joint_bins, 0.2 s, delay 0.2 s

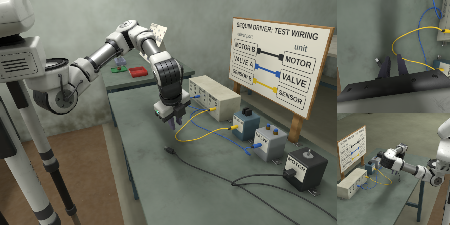R joints -29 112 87 127 80 97 -19, 585 -166 89, 21 28 -94, 95 17 26, 19. Torso joints 586. Base. Camera 312 -751 484, 35 81 -48, 90 -42 -6

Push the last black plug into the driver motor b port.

142 126 139 126 128 126 100 44 128 128 128 128
